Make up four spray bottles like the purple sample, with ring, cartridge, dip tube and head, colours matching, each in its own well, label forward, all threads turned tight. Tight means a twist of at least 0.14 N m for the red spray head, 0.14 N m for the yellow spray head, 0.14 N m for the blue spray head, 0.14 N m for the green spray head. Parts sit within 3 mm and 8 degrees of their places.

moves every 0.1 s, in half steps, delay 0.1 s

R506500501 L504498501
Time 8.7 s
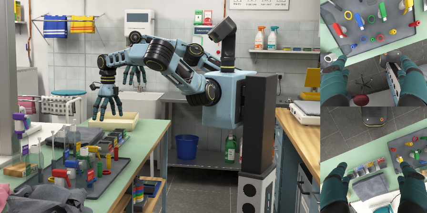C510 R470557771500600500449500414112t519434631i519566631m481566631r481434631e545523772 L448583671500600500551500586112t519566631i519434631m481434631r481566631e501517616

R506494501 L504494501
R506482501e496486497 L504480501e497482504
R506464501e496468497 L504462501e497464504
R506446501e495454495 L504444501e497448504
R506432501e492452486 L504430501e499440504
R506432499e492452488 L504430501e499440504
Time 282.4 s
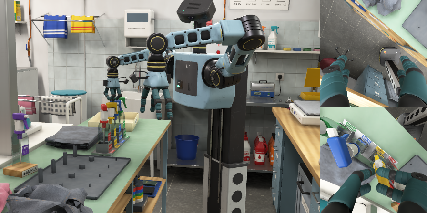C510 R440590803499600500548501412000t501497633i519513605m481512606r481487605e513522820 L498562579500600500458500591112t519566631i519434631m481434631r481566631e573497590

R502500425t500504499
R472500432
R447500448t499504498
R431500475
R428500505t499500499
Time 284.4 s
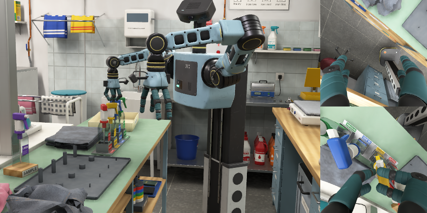C510 R439591804500600500548500412000t501499633i519513605m481512606r481487605e513521820 L497562579500600500458500591112t519566631i519434631m481434631r481566631e573497590

hold
Rt500503499
hold
R502488500t500502499
R502472500
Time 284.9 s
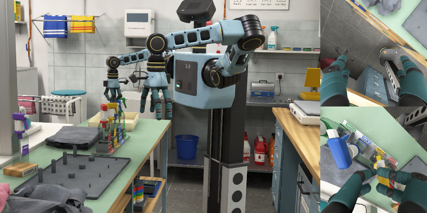C510 R439591804500600500548500412000t501501632i519513605m481512606r481487606e513521820 L498562579500600500458500591112t519566631i519434631m481434631r481566631e573497590

R498454491
R490438478
R477442449t500500501e465510500
R458458419t500498501e433522498
R442476394e406534493
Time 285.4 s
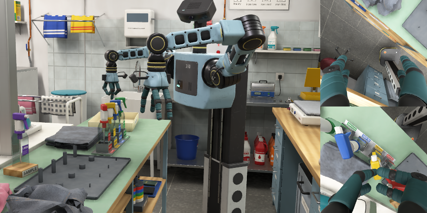C510 R437582800500600500548500412000t501502632i519513605m481512606r481487605e511521820 L498562579500600500458500591112t519566631i519434631m481434631r481566631e573497590

R435488380e389546486
R438504385
R447522399
R465540426
R482554456
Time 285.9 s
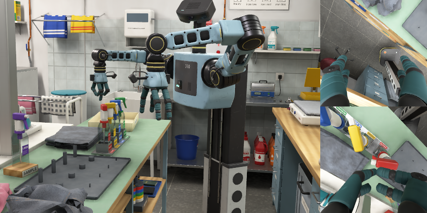C510 R424582778501600500548500412000t502500632i519513605m481512606r481487605e492529818 L497562578500600500458500591112t519566631i519434631m481434631r481566631e573497590

R506550491
R529534522
R553516532
R571504525
R575500500
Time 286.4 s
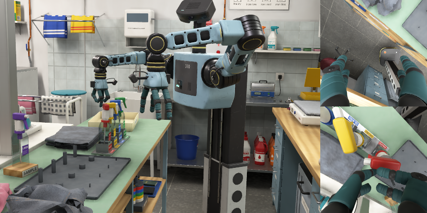C510 R427589778500600500548500412000t501500632i519513605m481512606r481487606e492529817 L498562579500600500458500591112t519566631i519434631m481434631r481566631e573497590

R572500473
R552500447
R529500428t500503499
R497500426
R470500433
